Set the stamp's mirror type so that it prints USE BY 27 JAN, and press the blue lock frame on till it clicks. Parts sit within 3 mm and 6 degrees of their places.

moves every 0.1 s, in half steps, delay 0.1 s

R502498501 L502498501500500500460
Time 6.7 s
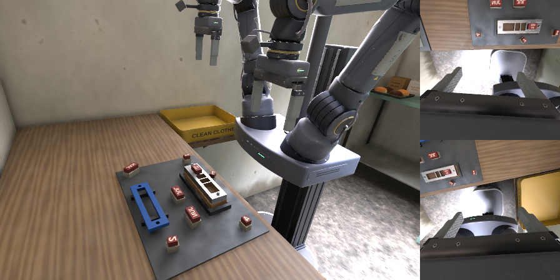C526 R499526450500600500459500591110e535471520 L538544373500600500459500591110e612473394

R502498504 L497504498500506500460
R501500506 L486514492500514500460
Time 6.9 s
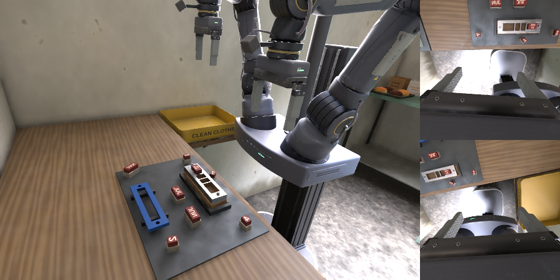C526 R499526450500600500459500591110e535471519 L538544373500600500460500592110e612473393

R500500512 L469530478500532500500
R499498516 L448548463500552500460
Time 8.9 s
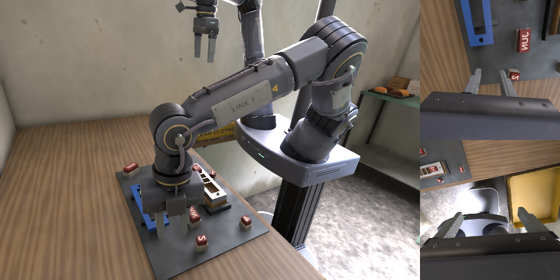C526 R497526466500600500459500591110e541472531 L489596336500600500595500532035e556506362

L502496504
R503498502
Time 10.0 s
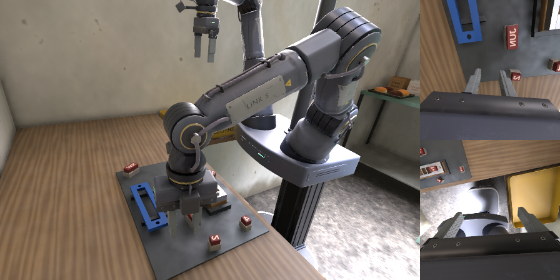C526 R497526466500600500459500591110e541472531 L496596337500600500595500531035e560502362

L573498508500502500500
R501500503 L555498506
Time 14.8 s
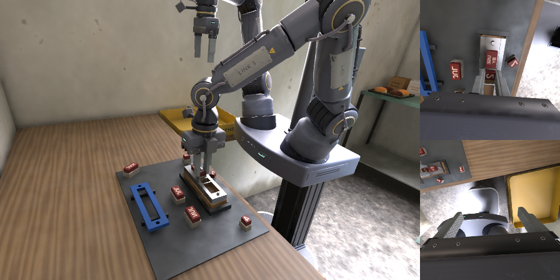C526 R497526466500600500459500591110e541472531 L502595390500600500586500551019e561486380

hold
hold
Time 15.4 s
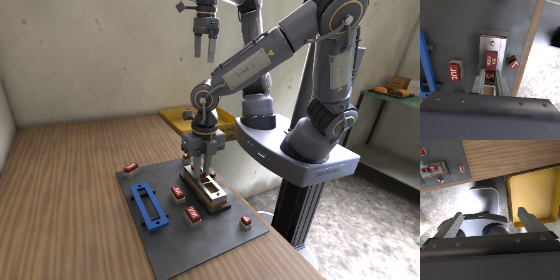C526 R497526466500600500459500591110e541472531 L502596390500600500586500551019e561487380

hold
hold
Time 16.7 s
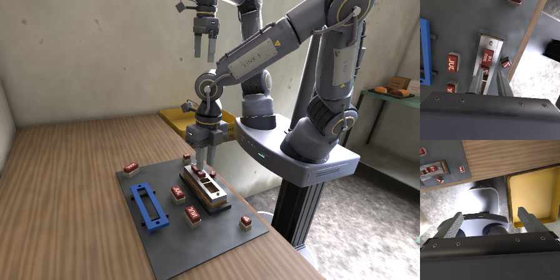C526 R497526466500600500459500591110e541472531 L505591393500600500572500569027e565483383

L529514532500436500500
L521512520500458500500
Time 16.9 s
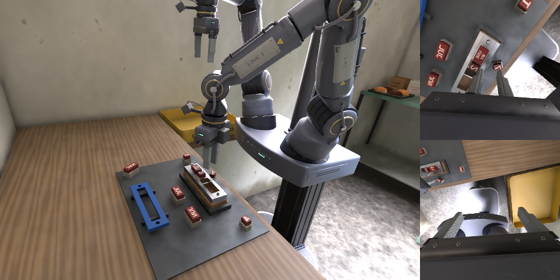C526 R497526466500600500459500591110e541472531 L508592397500600500549500587027e566481387

L511506509500480500500
L503502502
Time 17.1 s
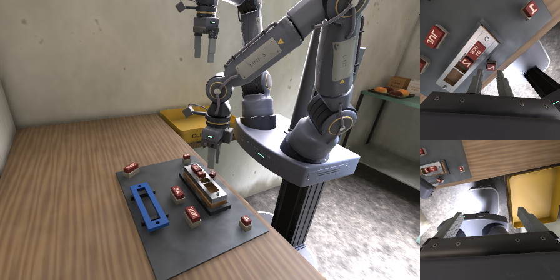C526 R497526466500600500459500591110e540472531 L511593400500600500534500594027e566480389

hold
hold
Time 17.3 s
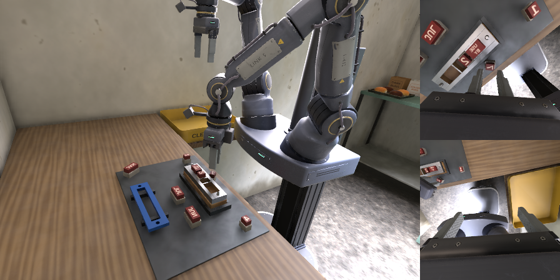C526 R497526466500600500459500591110e540472531 L511594400500600500531500595027e566480389

L502514501
L502530501
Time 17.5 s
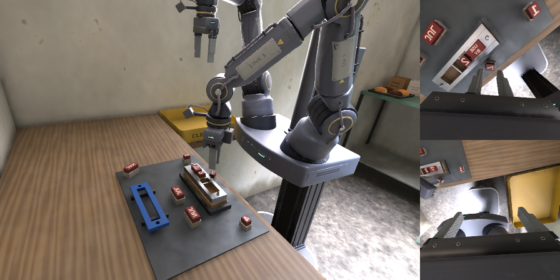C526 R497526466500600500459500591110e540472531 L511594400500600500531500595027e566480389

L503536499
L503536499
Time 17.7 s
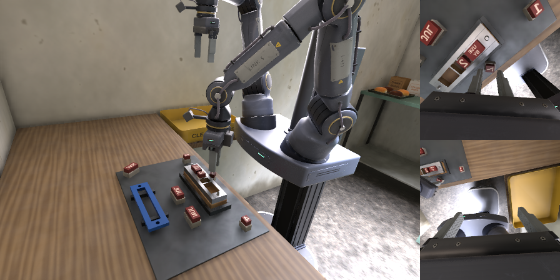C526 R497526466500600500459500591110e541472531 L511597400500600500531500595027e563481389

L502524501
L502512501
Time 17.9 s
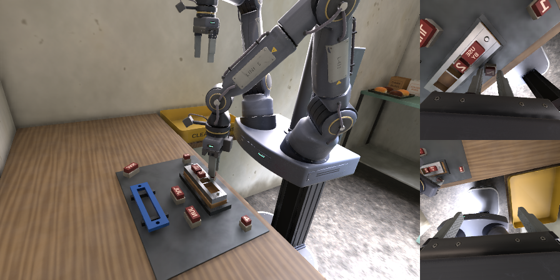C526 R497526466500600500459500591110e541472531 L511601400500600500532500595027e560483389

hold
hold
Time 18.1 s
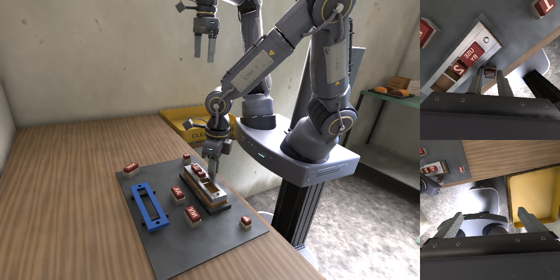C526 R497526466500600500459500591110e541472531 L511603400500600500531500595027e559483389

L502498501500500500473
hold
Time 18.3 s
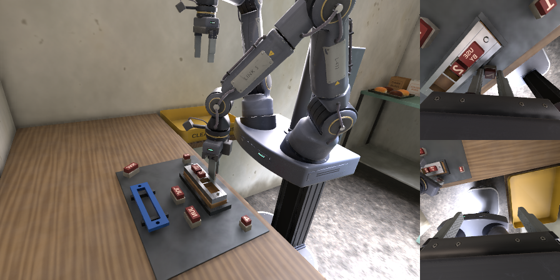C526 R497526466500600500459500591110e541472531 L511603400500600500531500595027e559483389

hold
hold
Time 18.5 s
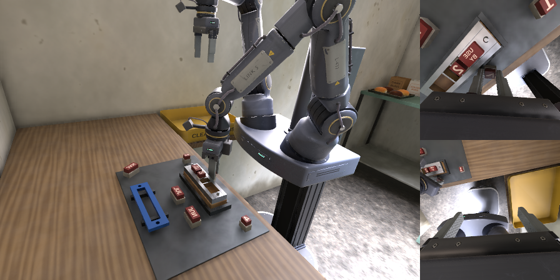C526 R497526466500600500459500591110e541472531 L511603400500600500531500595019e559483389

hold
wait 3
L502488501
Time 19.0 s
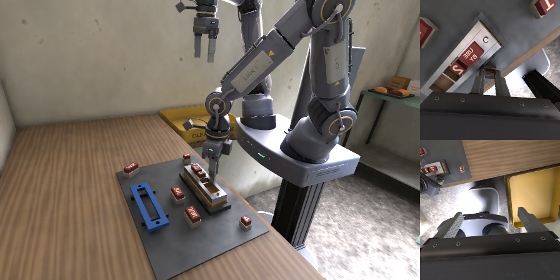C526 R497526466500600500459500591110e541472531 L511603400500600500531500595019e559483389

L503474499
L501456498500490500500
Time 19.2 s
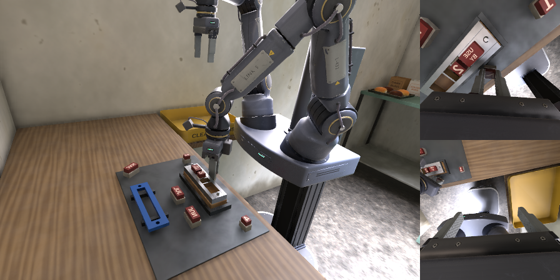C526 R497526466500600500459500591110e541472531 L511602400500600500531500595019e560483389

L499442494500474500500
L496436491500452500500
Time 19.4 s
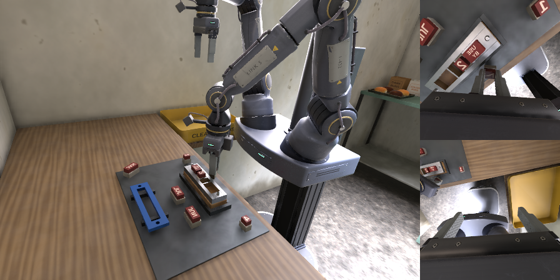C526 R497526466500600500459500591110e541472531 L511597400500600500529500596019e563481389

L494434487500430500500
L493440481500410500500
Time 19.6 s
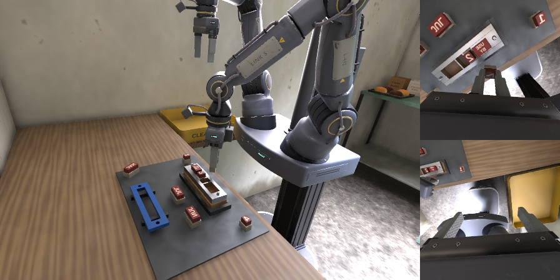C526 R497526466500600500459500591110e541472531 L510590399500600500512500599019e567479390

L492452479500400500500
L491468480500394500500
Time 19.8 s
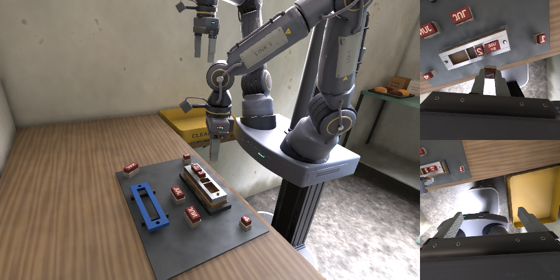C526 R497526466500600500459500591110e540472531 L509584397500600500479500598019e571477392

L491486480500396500500
L492496479500396500500
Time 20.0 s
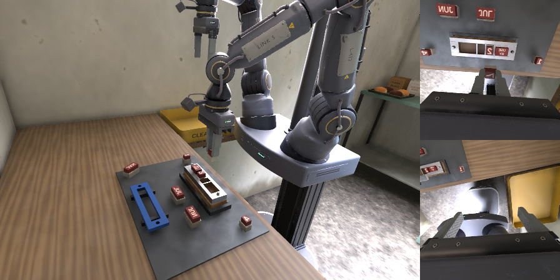C526 R497526466500600500459500591110e540472531 L508580394500600500442500581019e572476394

L492498479500394500500
L492502479499396502500e485502512
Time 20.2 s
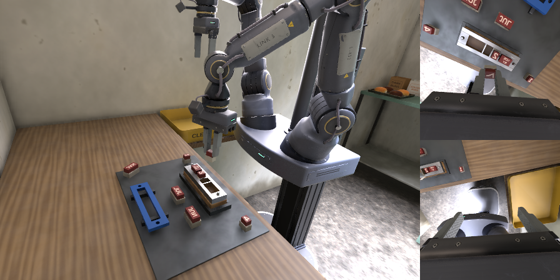C526 R497526466500600500459500591110e540472531 L507580392500600500415500552019e571475396

L492506479497396501500e483504513
L493518481500404500500
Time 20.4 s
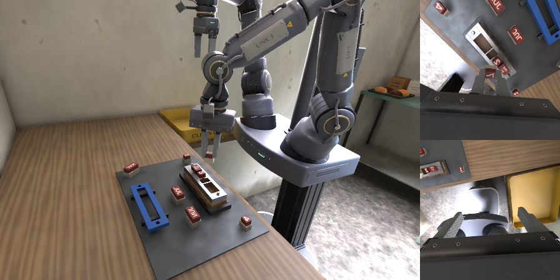C526 R497526466500600500459500591110e540472531 L506580389500600500401500516019e570475397

L493530484500420500500
L496536488499444502500
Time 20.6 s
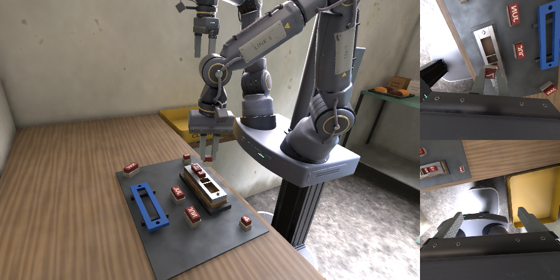C526 R497526466500600500459500591110e540472531 L505582387500600500402500478019e567476399

L499536494499466502500
L501528498500484500500
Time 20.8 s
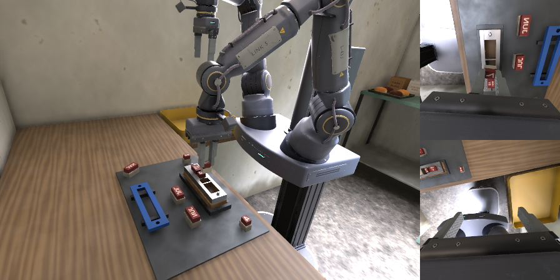C526 R497526466500600500459500591110e541472531 L504586386500600500410500456019e563477400

L502518501
L502508501
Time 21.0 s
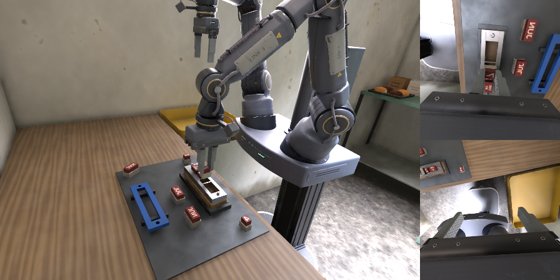C526 R497526466500600500459500591110e541472531 L504589385500600500413500450019e561478400

hold
hold
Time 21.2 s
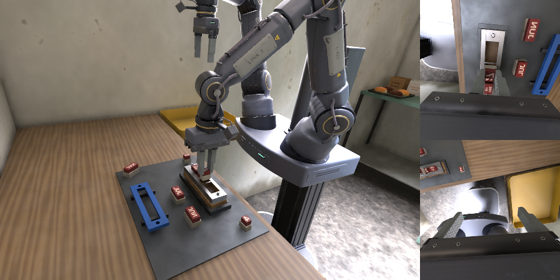C526 R497526466500600500459500591110e541472531 L504591385500600500413500450019e560479400

hold
L503502499500498500500
L503506499
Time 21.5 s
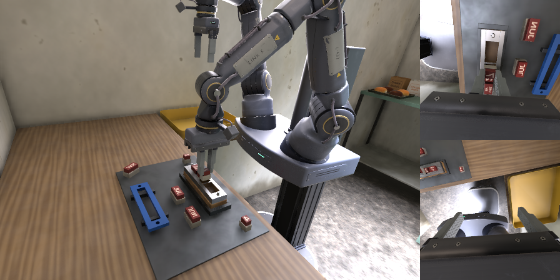C526 R497526466500600500459500591110e541472531 L504591385500600500413500450019e560479400

L502510501
L502512501
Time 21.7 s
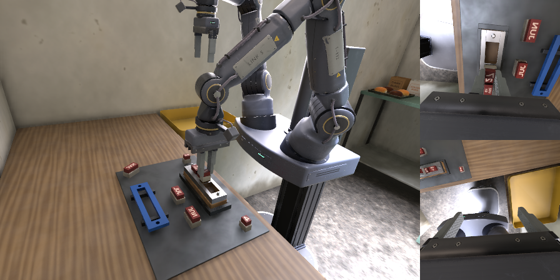C526 R497526466500600500459500591110e541472531 L504592385500600500414500449019e560479400

L502514501
L502516501
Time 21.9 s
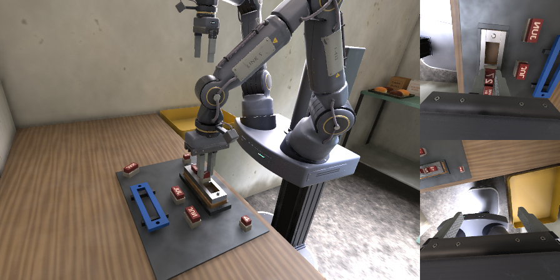C526 R497526466500600500459500591110e541472531 L504593385500600500414500449019e559480400

L502514501
L502510501
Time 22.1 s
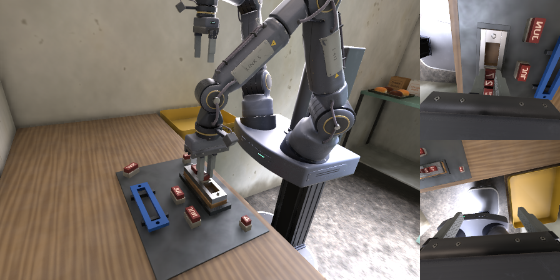C526 R497526466500600500459500591110e541472531 L504595385500600500414500449019e557480400

hold
hold
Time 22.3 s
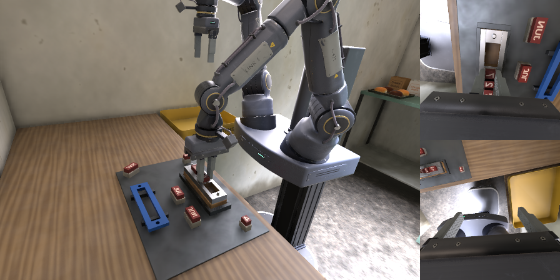C526 R497526466500600500459500591110e541472531 L504596385500600500414500449019e557481400

L502500501500500500516
hold
hold
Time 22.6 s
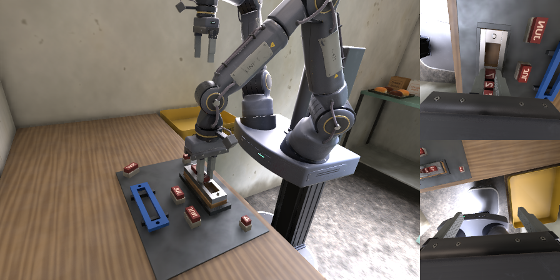C526 R497526466500600500459500591110e541472531 L504596385500600500414500449019e557481400

hold
hold
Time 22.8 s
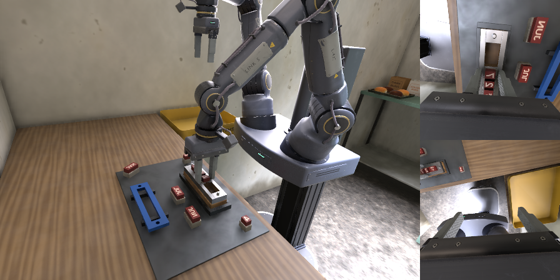C526 R497526466500600500459500591110e541472531 L504596385500600500414500449035e556481400

hold
L503486499
L503472499
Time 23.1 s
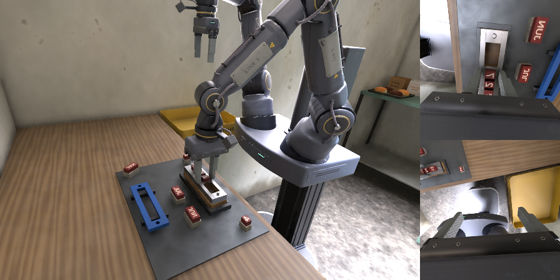C526 R497526466500600500459500591110e541472531 L504596385500600500414500449035e556481400

L499456502
L491442504500504500500
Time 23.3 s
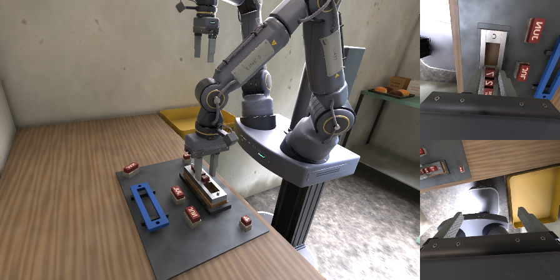C526 R497526466500600500459500591110e541472531 L504594385500600500414500449035e558480400

L473444509500514500500
L450456516500526500500
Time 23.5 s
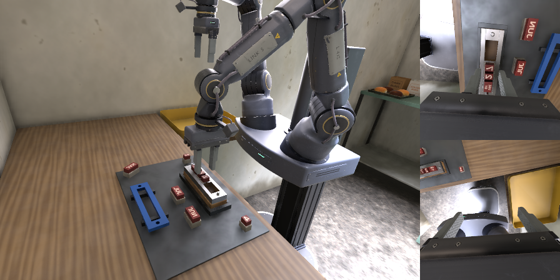C526 R497526466500600500459500591110e541472531 L503587386500600500413500450035e561478401

L423476525500540500500
L403492531500550500500
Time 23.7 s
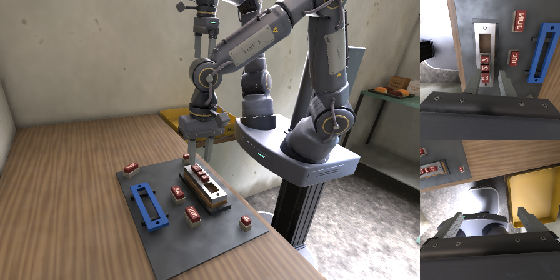C526 R497526466500600500459500591110e541472531 L498582387500600500409500459035e560478401

L393502535500554500500
L391508536500556500500
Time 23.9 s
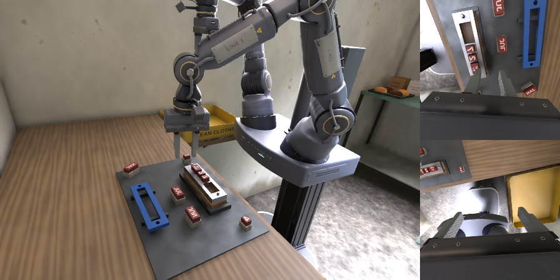C526 R497526466500600500459500591110e540472531 L487581391500600500403500477035e553482402

L388524536499558502500
L389540535501558503500
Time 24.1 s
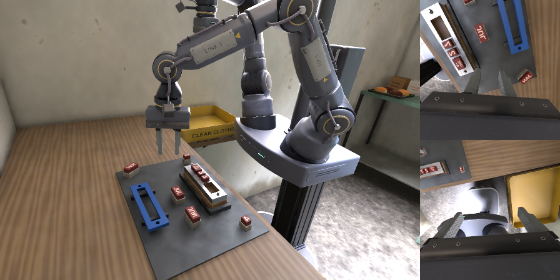C526 R497526466500600500459500591110e541472531 L475582394501600500400501498035e544489403

L397550533502552501500
L416550525499542502500
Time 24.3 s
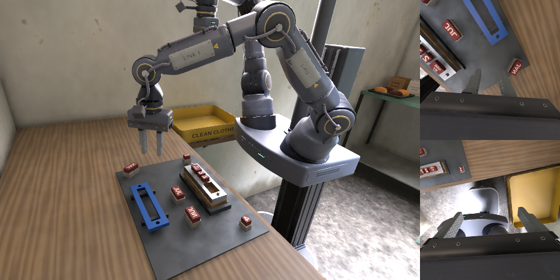C526 R497526466500600500459500591110e541472531 L462587399501600500402501521035e534498404

L442538518499530502500
R504498500 L464524513501520503500
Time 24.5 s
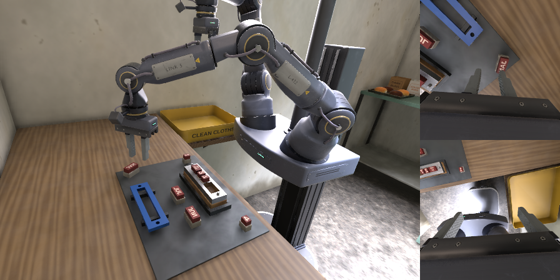C526 R497526466500600500459500591110e541472531 L452592401501600500407501537035e527509405

L483510504
hold
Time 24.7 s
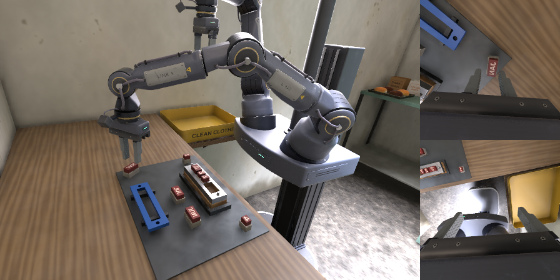C526 R497526466500600500459500591110e541472531 L448595403501600500410501544035e523515406

hold
L503498499500500500500
